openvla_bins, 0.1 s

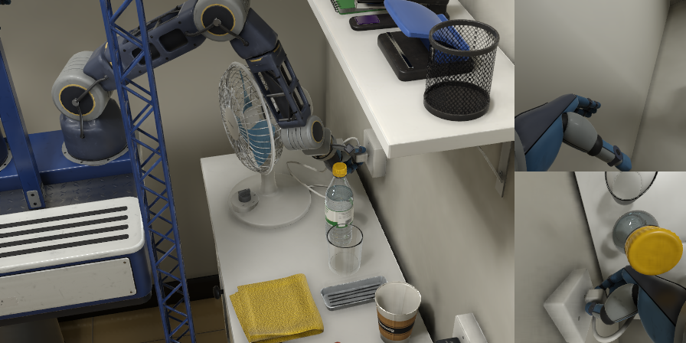R 241 -35 1801, 80 -25 55, -13 82 56, 9, tips 11 25 104, 12 55 106, 6 37 54, -8 36 48. L -623 -388 1879, 100 9 3, -6 88 -48, 81, tips 13 10 103, 18 -89 104, 3 -89 105, -11 -90 102. Camera 1255, -6 -79 -61

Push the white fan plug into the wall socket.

128 128 128 128 128 128 66 128 122 129 128 134 129 128 128 128 128 128 129 128 128 128 128 128 128 255 128 128 128 128 128 128 128 128 128 128 128 128
